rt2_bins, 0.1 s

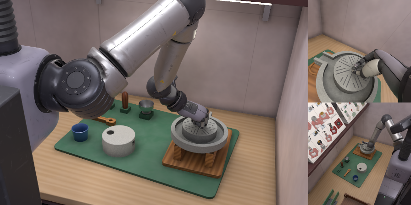R 438 -350 139, 44 -11 -89, -14 -99 5, 2, tips 13 29 105, 13 50 106, 5 37 56, -8 35 50. Base. Camera -488 -460 764, 82 23 -52, 28 -96 2

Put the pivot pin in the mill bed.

0 128 128 128 128 128 128 232 128 127 128 128 129 128 128 128 128 128 128 128 128 128 128
